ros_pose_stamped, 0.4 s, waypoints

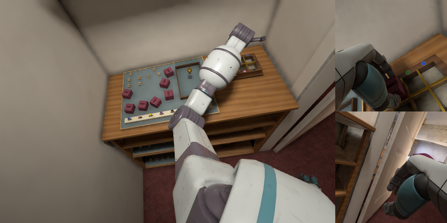R 428 -70 624, 56 13 -82, 83 -17 53, 30, tips 21 33 154, 30 83 155, 6 83 154. L 864 445 883, 3 1 -100, -82 -57 -2, 43, tips 21 -26 153, 30 -89 154, 6 -89 154. Base. Camera 61 249 1604, 38 40 -83, 51 -84 -18
right_pose: {position: {x: 0.4282, y: -0.0696, z: 0.6235}, orientation: {x: 0.719, y: 0.628, z: 0.263, w: 0.142}}
right_gripper: {position: 0.0297}
right_thumb: {thumb_x: 0.0210, thumb_y: 0.0330, thumb_z: 0.1537}
right_index: {index_x: 0.0297, index_y: 0.0835, index_z: 0.1550}
right_middle: {middle_x: 0.0059, middle_y: 0.0829, middle_z: 0.1543}
left_pose: {position: {x: 0.8640, y: 0.4452, z: 0.8831}, orientation: {x: -0.885, y: 0.466, z: -0.010, w: 0.008}}
left_gripper: {position: 0.0431}
left_thumb: {thumb_x: 0.0213, thumb_y: -0.0256, thumb_z: 0.1532}
left_index: {index_x: 0.0295, index_y: -0.0889, index_z: 0.1544}
left_middle: {middle_x: 0.0058, middle_y: -0.0892, middle_z: 0.1542}
base: {forward: 0.0000, left: 0.0000, turn_left: 0.000}

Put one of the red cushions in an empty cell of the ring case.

right_pose: {position: {x: 0.4282, y: -0.0697, z: 0.6235}, orientation: {x: 0.719, y: 0.628, z: 0.263, w: 0.142}}
right_thumb: {thumb_x: 0.0209, thumb_y: 0.0331, thumb_z: 0.1538}
right_index: {index_x: 0.0297, index_y: 0.0831, index_z: 0.1546}
right_middle: {middle_x: 0.0059, middle_y: 0.0830, middle_z: 0.1543}
left_pose: {position: {x: 0.8642, y: 0.4450, z: 0.8737}, orientation: {x: -0.885, y: 0.465, z: -0.010, w: 0.008}}
left_gripper: {position: 0.0282}
left_thumb: {thumb_x: 0.0224, thumb_y: -0.0432, thumb_z: 0.1500}
left_index: {index_x: 0.0301, index_y: -0.0782, index_z: 0.1524}
left_middle: {middle_x: 0.0060, middle_y: -0.0826, middle_z: 0.1524}
base: {forward: 0.0000, left: 0.0001, turn_left: 0.000}
